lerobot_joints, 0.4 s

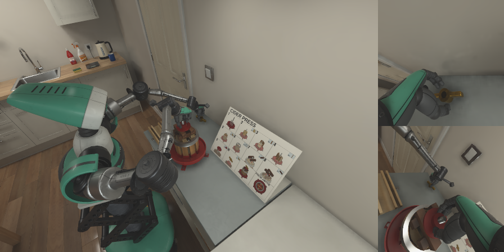R joints 124 33 -96 109 -90 61 -141, 474 32 248, 1 0 -100, 75 66 1, 34, tips 15 22 124, 23 71 125, 6 72 125, -10 42 56, -22 42 51. L joints 107 32 -122 66 69 -65 92, 681 302 35, 0 0 -100, -67 -75 0, 48, tips 15 -16 124, 24 -78 125, 6 -78 125, -10 -40 66, -22 -39 60. Torso joints 220. Base. Camera 318 -680 831, 20 74 -64, 93 -35 -11
{"right_j1.pos": 124.0, "right_j2.pos": 33.3, "right_j3.pos": -95.7, "right_j4.pos": 108.8, "right_j5.pos": -90.4, "right_j6.pos": 60.9, "right_j7.pos": -140.7, "right_grip.pos": 35, "right_thumb_x.pos": 15.3, "right_thumb_y.pos": 22.4, "right_thumb_z.pos": 124.0, "right_index_x.pos": 23.4, "right_index_y.pos": 71.1, "right_index_z.pos": 125.0, "right_middle_x.pos": 6.0, "right_middle_y.pos": 71.6, "right_middle_z.pos": 124.9, "right_ring_x.pos": -10.5, "right_ring_y.pos": 42.3, "right_ring_z.pos": 56.2, "right_little_x.pos": -22.0, "right_little_y.pos": 41.7, "right_little_z.pos": 51.1, "left_j1.pos": 107.3, "left_j2.pos": 32.0, "left_j3.pos": -121.8, "left_j4.pos": 65.5, "left_j5.pos": 68.9, "left_j6.pos": -65.0, "left_j7.pos": 92.4, "left_grip.pos": 50, "left_thumb_x.pos": 15.2, "left_thumb_y.pos": -15.5, "left_thumb_z.pos": 124.0, "left_index_x.pos": 23.6, "left_index_y.pos": -78.2, "left_index_z.pos": 125.4, "left_middle_x.pos": 6.4, "left_middle_y.pos": -78.3, "left_middle_z.pos": 125.2, "left_ring_x.pos": -9.9, "left_ring_y.pos": -39.9, "left_ring_z.pos": 66.0, "left_little_x.pos": -21.6, "left_little_y.pos": -39.0, "left_little_z.pos": 59.6, "t1.pos": 220.3, "forward.pos": 0.0, "left.pos": 0.0, "turn_left.pos": 0.0}

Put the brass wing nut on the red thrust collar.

{"right_j1.pos": 124.6, "right_j2.pos": 32.9, "right_j3.pos": -94.9, "right_j4.pos": 107.8, "right_j5.pos": -89.1, "right_j6.pos": 62.0, "right_j7.pos": -141.6, "right_grip.pos": 45, "right_thumb_x.pos": 15.3, "right_thumb_y.pos": 16.3, "right_thumb_z.pos": 124.0, "right_index_x.pos": 23.7, "right_index_y.pos": 77.1, "right_index_z.pos": 125.2, "right_middle_x.pos": 6.0, "right_middle_y.pos": 77.8, "right_middle_z.pos": 125.1, "right_ring_x.pos": -10.5, "right_ring_y.pos": 42.3, "right_ring_z.pos": 57.2, "right_little_x.pos": -21.6, "right_little_y.pos": 41.7, "right_little_z.pos": 51.2, "left_j1.pos": 106.5, "left_j2.pos": 31.1, "left_j3.pos": -123.6, "left_j4.pos": 64.6, "left_j5.pos": 69.1, "left_j6.pos": -62.9, "left_j7.pos": 93.3, "left_grip.pos": 28, "left_thumb_x.pos": 16.1, "left_thumb_y.pos": -31.2, "left_thumb_z.pos": 122.1, "left_index_x.pos": 23.6, "left_index_y.pos": -67.2, "left_index_z.pos": 124.5, "left_middle_x.pos": 6.4, "left_middle_y.pos": -67.1, "left_middle_z.pos": 123.3, "left_ring_x.pos": -9.9, "left_ring_y.pos": -40.9, "left_ring_z.pos": 64.0, "left_little_x.pos": -20.6, "left_little_y.pos": -39.0, "left_little_z.pos": 57.6, "t1.pos": 220.8, "forward.pos": 0.0, "left.pos": 0.0, "turn_left.pos": 0.0}
